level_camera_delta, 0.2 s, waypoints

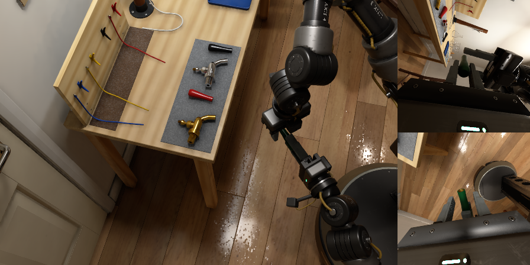R 132 1061 464, 3 100 -4, 88 0 48, 44. L 149 1064 434, -48 3 88, -8 -100 -1, 23. Camera 1231, -8 91 40, 100 8 0

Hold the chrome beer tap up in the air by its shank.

R437522589499517500500 L500500501499500502477
